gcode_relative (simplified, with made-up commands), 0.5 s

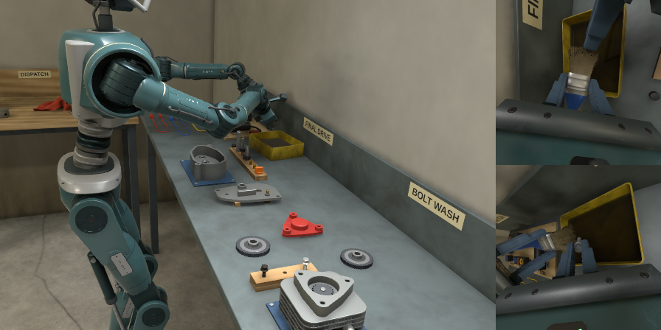R 621 186 125, 52 52 -68, 20 -85 -49, 12. L 630 260 137, 51 -29 -81, -82 11 -56, 38. Base. Camera -41 -1336 606, 33 87 -37, 94 -34 5

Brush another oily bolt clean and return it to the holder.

T1 G91 G1 X0.0 Y0.0 Z0.0 A0.0 B0.0 C0.0 S0.1
T2 G91 G1 X8.4 Y0.5 Z1.9 A0.0 B0.0 C0.0 S27.7
